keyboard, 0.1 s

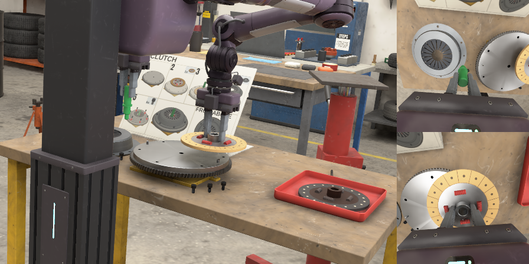R 78 383 1506, 0 100 0, 84 0 -54, 36. L -176 310 1624, 0 100 0, 85 0 -53, 21. Base. Camera 1296, 2 24 97, 100 -9 0

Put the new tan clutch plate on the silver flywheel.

R> a25 f2 w3 x36 L> x21
